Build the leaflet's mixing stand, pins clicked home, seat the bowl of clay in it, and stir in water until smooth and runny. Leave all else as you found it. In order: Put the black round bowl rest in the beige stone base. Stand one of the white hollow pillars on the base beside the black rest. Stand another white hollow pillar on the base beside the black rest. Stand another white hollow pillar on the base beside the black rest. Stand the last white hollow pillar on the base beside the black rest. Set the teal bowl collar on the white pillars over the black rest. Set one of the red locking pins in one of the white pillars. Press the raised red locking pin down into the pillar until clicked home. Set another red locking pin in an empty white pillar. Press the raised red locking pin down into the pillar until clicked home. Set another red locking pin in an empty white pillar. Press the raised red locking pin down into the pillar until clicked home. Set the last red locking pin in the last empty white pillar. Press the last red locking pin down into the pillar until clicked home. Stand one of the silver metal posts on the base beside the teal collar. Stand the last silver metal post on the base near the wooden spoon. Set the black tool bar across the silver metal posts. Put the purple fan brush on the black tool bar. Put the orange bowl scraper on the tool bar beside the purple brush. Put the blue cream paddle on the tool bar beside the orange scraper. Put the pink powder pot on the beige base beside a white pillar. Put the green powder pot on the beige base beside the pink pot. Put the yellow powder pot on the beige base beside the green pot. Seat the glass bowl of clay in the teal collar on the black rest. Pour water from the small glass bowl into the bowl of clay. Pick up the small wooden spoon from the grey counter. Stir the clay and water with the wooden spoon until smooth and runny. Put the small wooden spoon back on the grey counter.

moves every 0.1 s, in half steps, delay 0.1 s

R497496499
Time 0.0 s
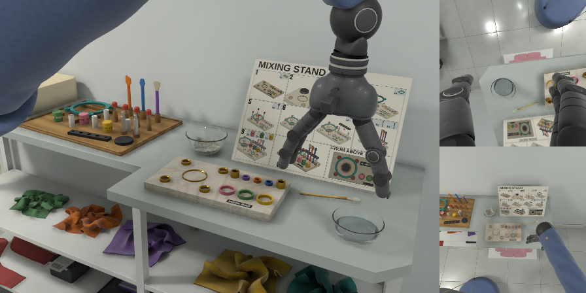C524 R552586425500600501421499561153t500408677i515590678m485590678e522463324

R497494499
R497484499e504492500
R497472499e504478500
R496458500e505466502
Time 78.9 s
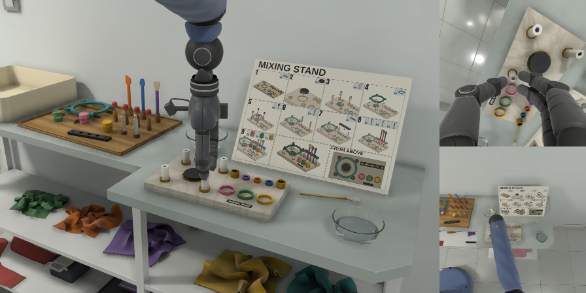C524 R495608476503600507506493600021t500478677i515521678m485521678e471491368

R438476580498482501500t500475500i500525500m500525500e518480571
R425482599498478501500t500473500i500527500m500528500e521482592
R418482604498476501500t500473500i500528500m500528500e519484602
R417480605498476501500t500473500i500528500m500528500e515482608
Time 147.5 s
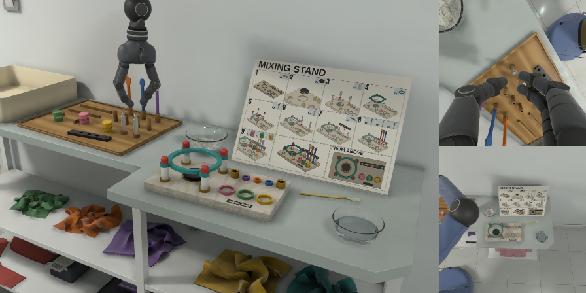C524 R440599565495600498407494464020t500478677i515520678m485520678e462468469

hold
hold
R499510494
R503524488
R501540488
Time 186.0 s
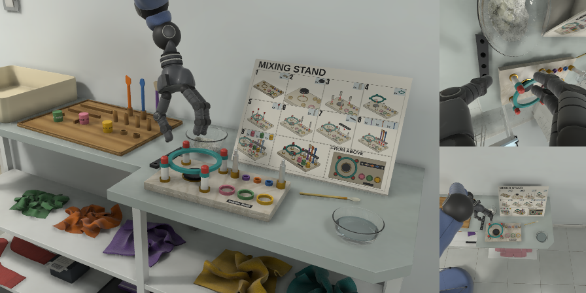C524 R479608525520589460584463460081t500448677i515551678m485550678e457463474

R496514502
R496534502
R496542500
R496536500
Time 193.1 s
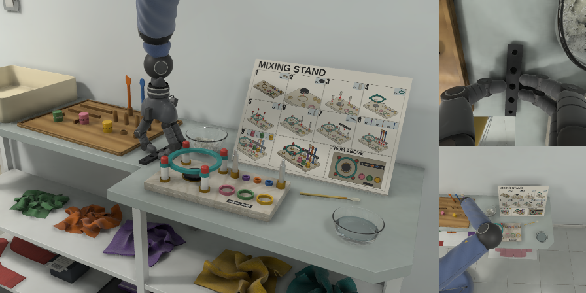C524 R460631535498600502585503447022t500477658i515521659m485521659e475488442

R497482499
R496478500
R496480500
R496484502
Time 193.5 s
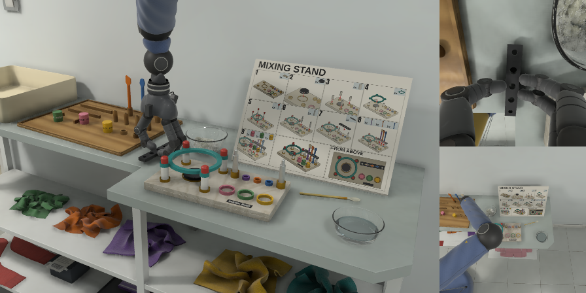C524 R460628535498600502585503447021t500477658i515520659m485520659e475487441

hold
R498496501
hold
hold
R497476499
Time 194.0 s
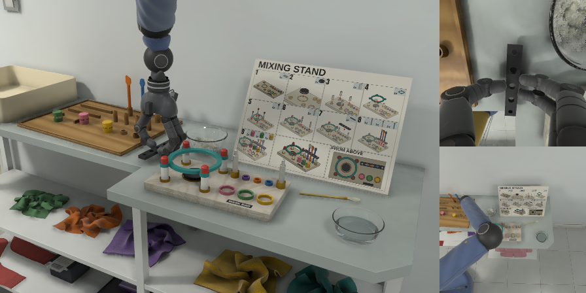C524 R460627535498600502585503447021t500477658i515520659m485520659e475486440

R497450499
R503418496
R515402489500504500500
R542412472500526500500e499456450
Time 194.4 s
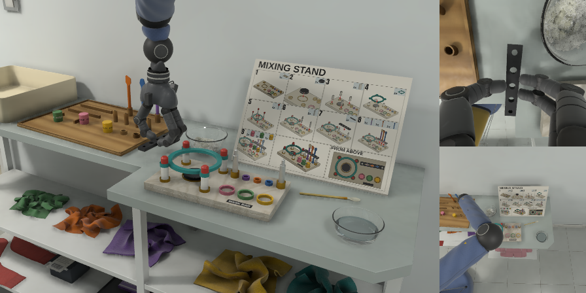C524 R461615534498600502585503447021t500477658i515520659m485520659e474478435

R569440450497548499500
R593464434497562499500
R603476428498566501500
R604484425498568501500
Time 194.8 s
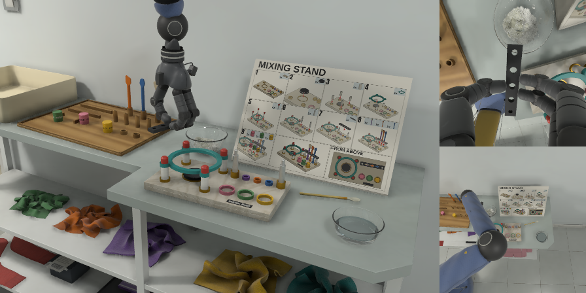C524 R476604523499600502562503421021t500477658i515520659m485520659e475475419

R604486425497568499500e505516431
R602488426496566497500e503512439
R602492426498566496500e502518448
R604498425499566498500e502522453
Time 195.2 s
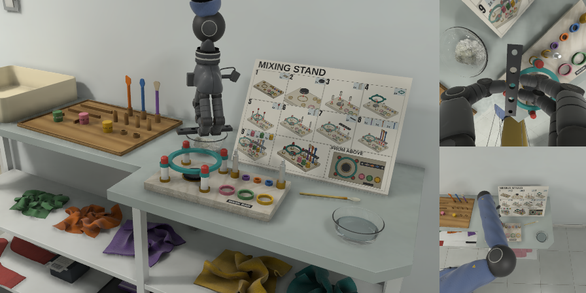C524 R496602509499600502523502403021t500477658i515520659m485520659e476477408

R604502425497566499500e502524462
R598504430497560499500e502524471
R585504441498554496500e502522481
R558506459498538496500
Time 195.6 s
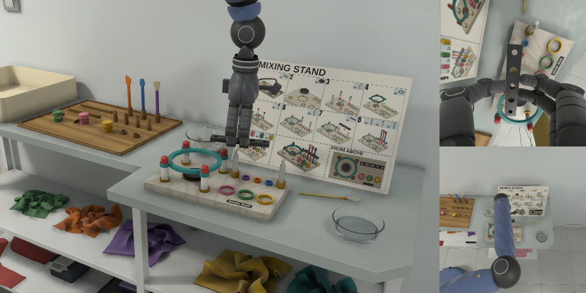C524 R520603492499600502472501404021t500477658i515520659m485520659e476482397

R529510478499522498500
R507508492499508498500
hold
R496496502
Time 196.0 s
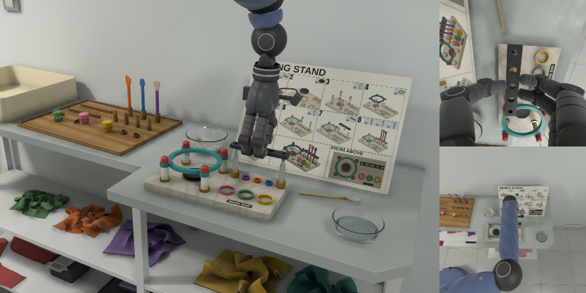C524 R527605488500600501459501409021t500477658i515520659m485520659e476484396

hold
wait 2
R496496502
R497496504
hold
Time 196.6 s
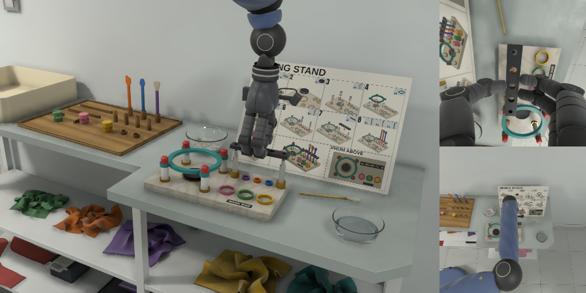C524 R527605488500600501459501409021t500477658i515520659m485520659e476484397

hold
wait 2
R496496500501500502500
hold
R497498499
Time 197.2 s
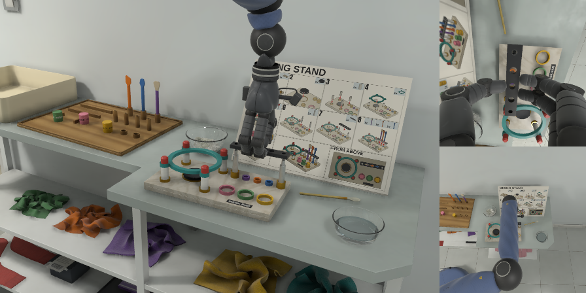C524 R527605488499600501459501409021t500477658i515520659m485520659e476484397

R498502501
R496506502
R496506500
R496506500
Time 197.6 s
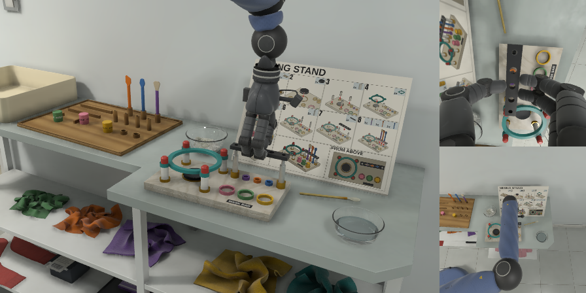C524 R527607488499600501459501409021t500477658i515520659m485520659e477485397

R497506499
R498504501
hold
R496498500
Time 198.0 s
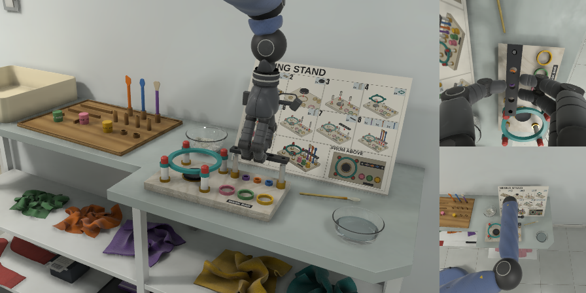C524 R527608488499600501459501409021t500477658i515520659m485520659e477485397

hold
hold
R498502501
R498508501
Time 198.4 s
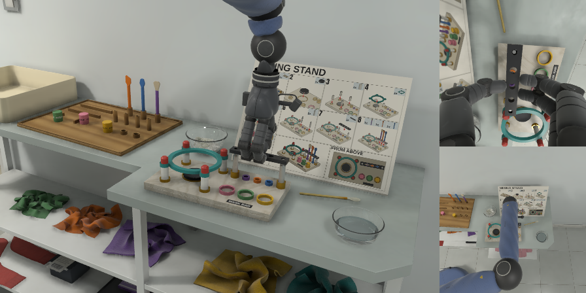C524 R527608488499600501459501409021t500477658i515520659m485520659e477486397

R496508500
R496504500
hold
hold
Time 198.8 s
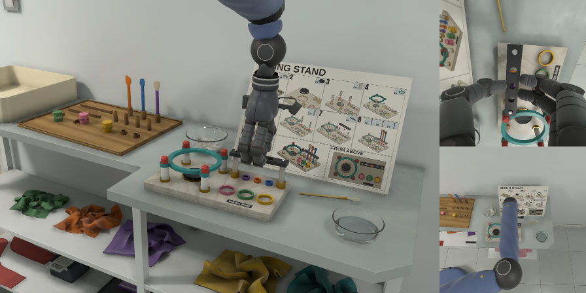C524 R527610488499600501459501409021t500477658i515520659m485520659e477487397

R497498499t500501500
Ri500499500m500499500
Rt500499500i500501500m500501500
Rt500498500i500502500m500502500
Rt500496500i500504500m500504500
hold
Ri500503500m500503500
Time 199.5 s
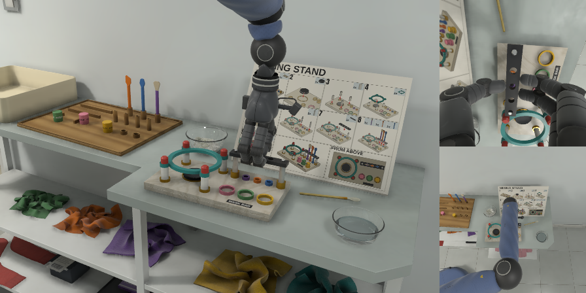C524 R527611488499600501459501409025t500475658i515522659m485522660e477487397

Rm500502500
hold
Ri500501500
R496492502
R498476501
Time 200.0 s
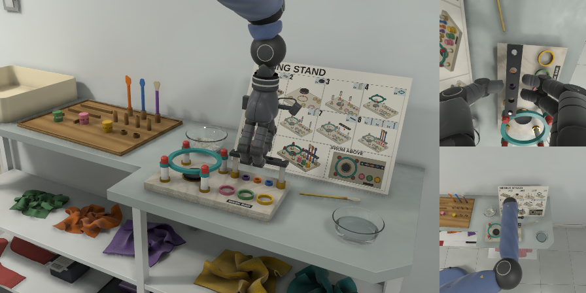C524 R527610488499600501459501409030t500473658i515525660m485525660e477487397

R498456501
R496448500
R496452500
R498470501
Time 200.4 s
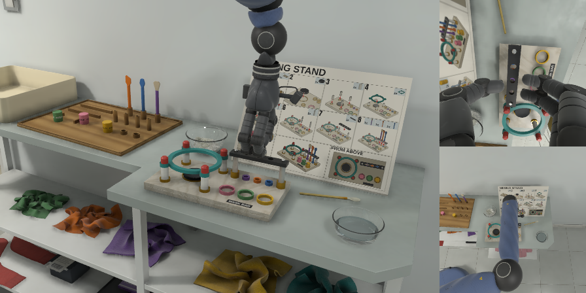C524 R527603488500600502459501409031t500473658i515526660m485525660e476484396

R498488501
hold
hold
Rt500499501i500501501m500501501
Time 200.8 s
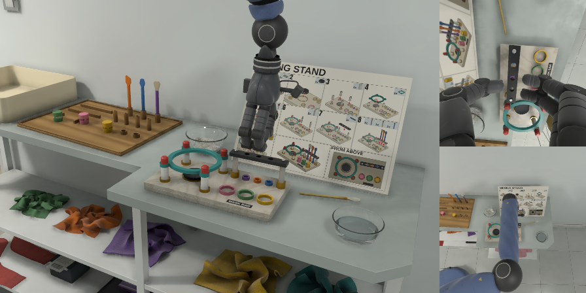C524 R527601488499600501459501409031t500473658i515526660m485525660e476482396

Rt500492508i500508508m500508508
Rt500473519i500528518m500528518
Rt500453519i500550518m500550518
Rt500450511i500554510m500555510
hold
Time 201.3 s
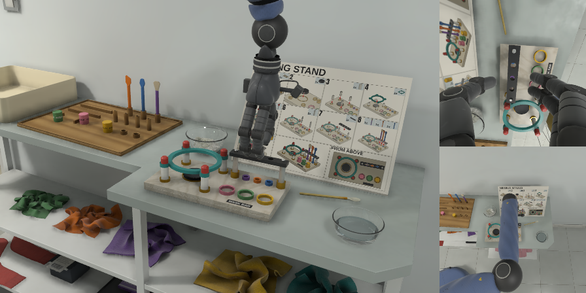C524 R527601488499600501459501409103t500438679i515563680m485562680e476482396

Rt500479497i500518498
Rm500505499
Rm500501499
R496492502t500503499i500496499m500496499
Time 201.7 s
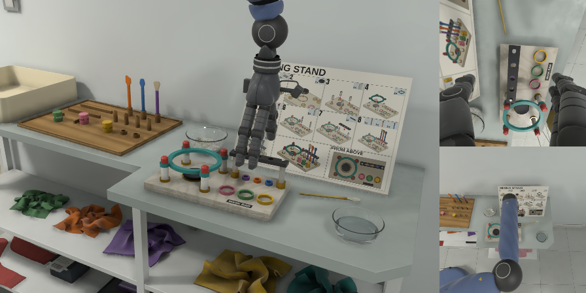C524 R527601488499600501459501409153t500409677i515590678m485590679e476482396

R496476502t500512500i500488500m500488500
R498454501m500489500e497478508
R497432499t500510500i500489500m500489500
R496418500t500507499i500489499m500490499
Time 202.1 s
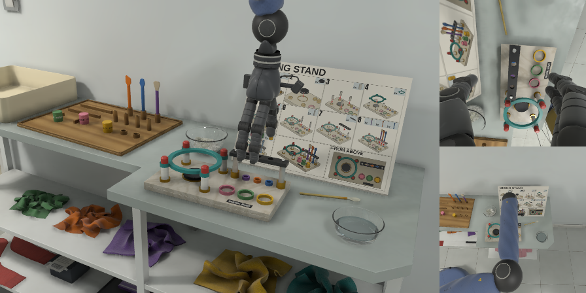C524 R527595488499600501459501409137t500420677i515579679m485579679e475478395

R496412500t500506500i500489500m500490500
R498412501t500506500i500489500m500489500e490452511
R498412501t500507500i500488500m500488500e485436516
R495412504t500507500i500488500m500489500
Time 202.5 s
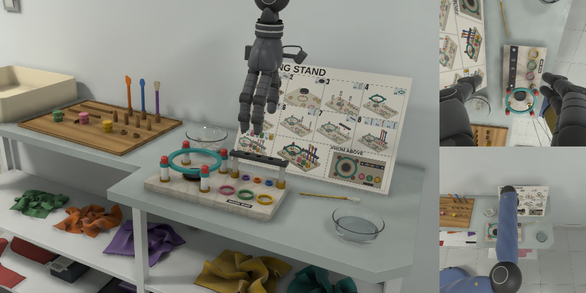C524 R527578488500600502459501409116t500428677i515565678m485566678e472467395

R487416510t500508500i500489500m500489500e488452517
R478424519t500508500i500488500m500488500e485446525
R454446544t500509500i500488500m500488500e488454536
R430470568498502501500t500509500i500488500m500488500e495476546
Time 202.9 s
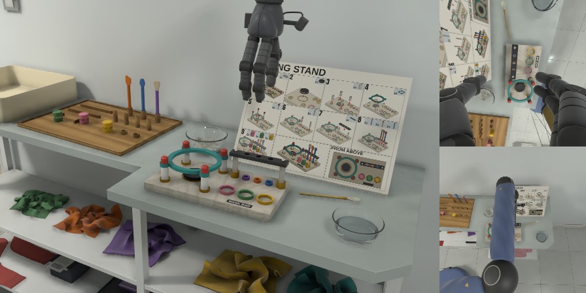C524 R524561491500600502459501409092t500437677i515551678m485552678e469456398

R414494584t500509500i500488500m500488500e501492555
R408506592500502500500t500509500i500488500m500488500e503498558
R406510592500502500500t500509500i500488500m500488500
R406510592500504500500t500511500i500488500m500488500
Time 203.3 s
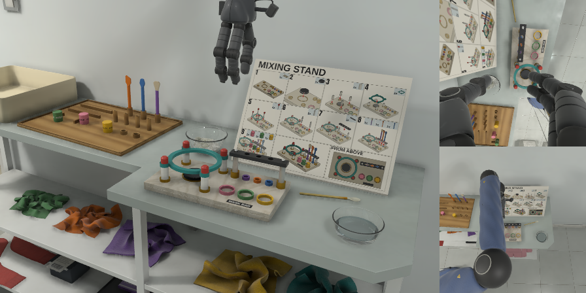C524 R507561509500600501458501409067t500448677i515537678m485538678e469454409

R408512596t500512500i500488500m500487500
R411516599500502500500t500512500i500495500m500493500e500508584
R418518602t500513500i500494500m500494500e495508593
R421520605500502500500t500513500m500496500e492512596
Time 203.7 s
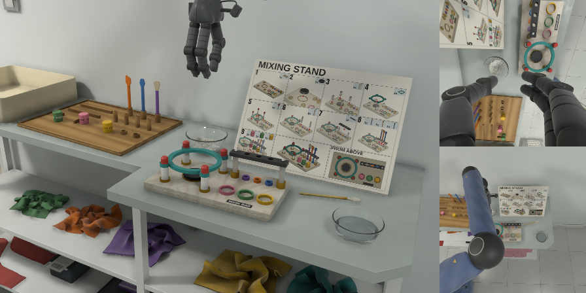C524 R489564529500600500456500410042t500462677i515526678m485526678e469454427

R426522605t500513500e490518597
R429524608503502501500t500503499i500496499m500496499e487520603
R436526609503502501500t500503500i500499500m500499500
R439528610500502500500t500502500
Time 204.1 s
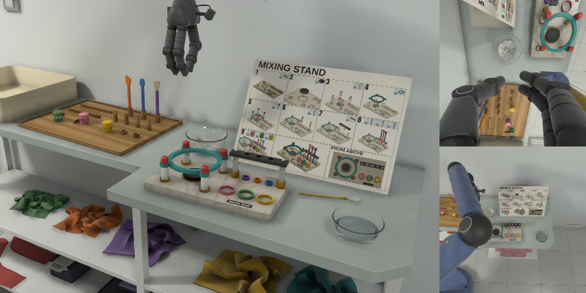C524 R476569549500600500455500411026t500474677i515522678m485522678e466456443

R438528613
R438530613502502499500
R440532612e460530609
R443530610502502499500
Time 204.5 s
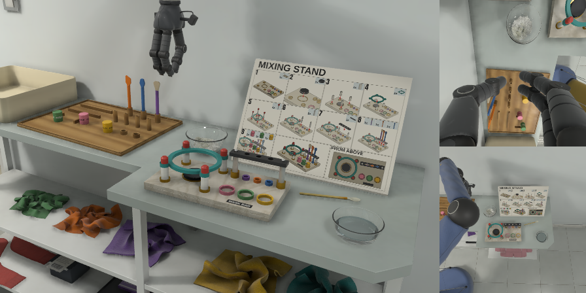C524 R464576572500600499453499412024t500476677i515522678m485522678e460462467

R446526602
R452526591502502499500
R467524562
R480524533
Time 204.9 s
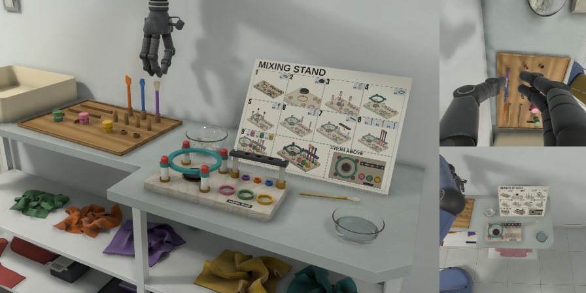C524 R453582594499600499452499412024t500476677i515522678m485522678e451467488

R492514511
hold
hold
hold
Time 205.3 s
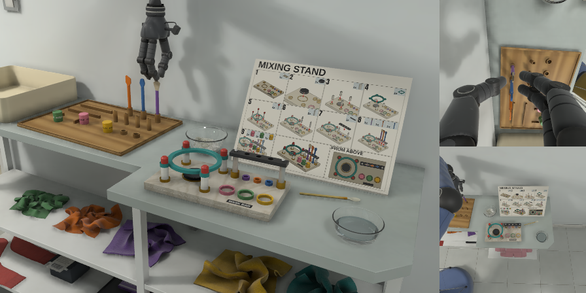C524 R451586598500600500452500412024t500476677i515522678m485522678e449470492

R496500502
R496508500
R497520499
R497532499
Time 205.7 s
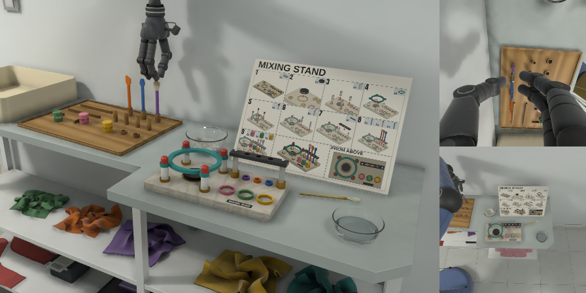C524 R451587598500600500452500412024t500476677i515522678m485522678e449471492

R497536499
R496532500
R497518499
hold
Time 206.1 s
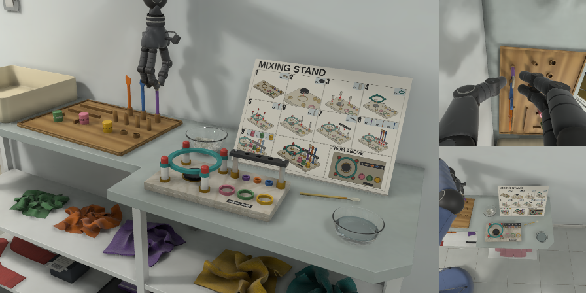C524 R451595598499600500452500412024t500476677i515522678m485522678e450476493

hold
hold
Rt500505500i500495500m500495500
Rt500506500m500494500
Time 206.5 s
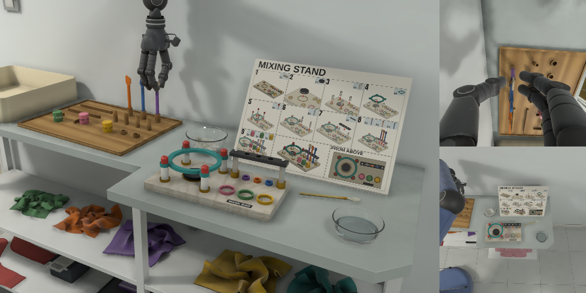C524 R451595598500600500452500412023t500476677i515522678m485522678e450476493

Rt500506500i500494500
Rt500506500i500494500m500494500
Rt500506500i500494500m500494500
Rt500506500i500494500m500494500
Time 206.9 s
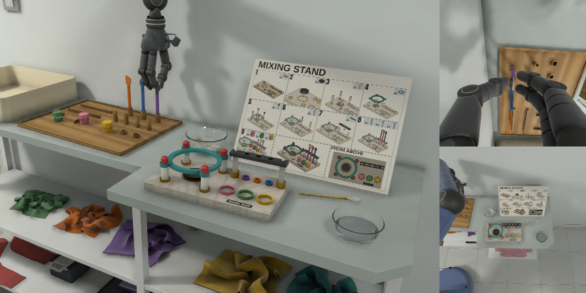C524 R451595598500600500452500412009t500484677i515515678m485515678e450476493

Rt500506500i500494500m500494500
Rt500505500i500494500m500495500
Rt500504498i500497498m500496498
Rt500508495i500494496m500494496
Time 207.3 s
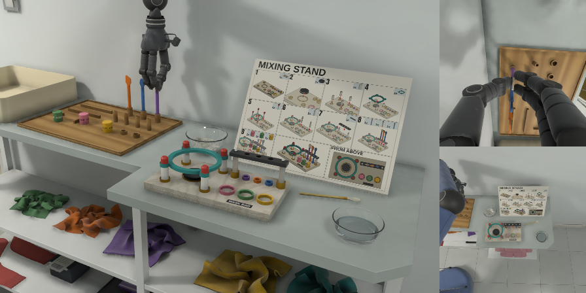C524 R451595598500600500452500412000t500488678i515510679m485510679e450476493

R497494499t500512493i500492495m500491495
R497476499m500492496
R497454499i500492497m500492497
R502436490t500510496
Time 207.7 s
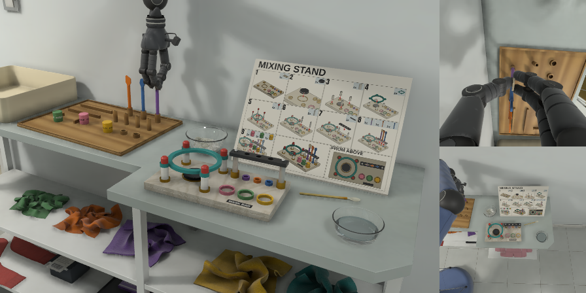C524 R451592598500600500452500412000t500490676i515510677m485509678e450473492

R512432474499500498500e501458479
R536442441
R558460411500498500500
R569472393
